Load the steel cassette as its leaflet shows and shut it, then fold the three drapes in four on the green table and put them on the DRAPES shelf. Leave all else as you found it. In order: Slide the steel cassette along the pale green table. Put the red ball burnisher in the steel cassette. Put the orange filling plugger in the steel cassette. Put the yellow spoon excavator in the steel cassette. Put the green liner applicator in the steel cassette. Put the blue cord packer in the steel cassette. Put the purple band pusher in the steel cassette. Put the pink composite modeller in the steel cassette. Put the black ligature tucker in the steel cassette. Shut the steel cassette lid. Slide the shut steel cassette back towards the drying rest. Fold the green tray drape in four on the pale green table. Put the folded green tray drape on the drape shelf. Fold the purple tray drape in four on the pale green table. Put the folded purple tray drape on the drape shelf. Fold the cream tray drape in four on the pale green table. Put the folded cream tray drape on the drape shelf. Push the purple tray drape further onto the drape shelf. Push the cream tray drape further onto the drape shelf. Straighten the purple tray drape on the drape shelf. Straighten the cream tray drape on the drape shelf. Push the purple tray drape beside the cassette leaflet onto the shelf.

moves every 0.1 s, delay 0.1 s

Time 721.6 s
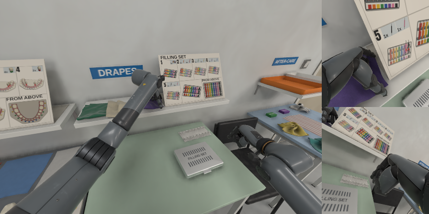C530 R586601356480580557504443582000t524543581i523547624m506544575r487540567e609606225 L496581408540592499510494401072t516513622i529392622m506456575r487460567e451574307 E500530

Li499504502
Li499504501
Li499505501
L500502500i499505502
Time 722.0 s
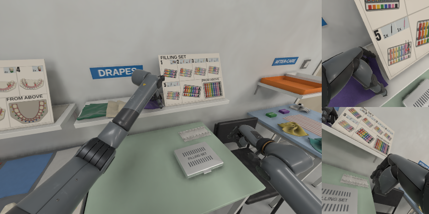C530 R586601356480580557504443582000t524543581i523547624m506544575r487540567e609606225 L496581408540592499510495401071t516513622i529393623m506456575r487460567e451575307 E500530

hold
hold
hold
hold
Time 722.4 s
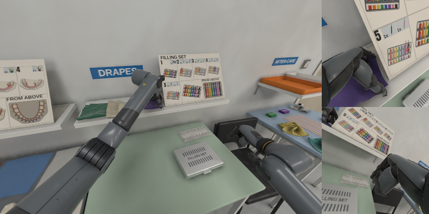C530 R586601356480580557504443582000t524543581i523547624m506544575r487540567e609606225 L496581408540592500510495401070t516513622i529395624m506456575r487460567e451575307 E500530

L500502500
hold
hold
hold
hold
hold
L500502500
hold
hold
hold
Li500502501
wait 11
Li500502500
hold
hold
L500501500
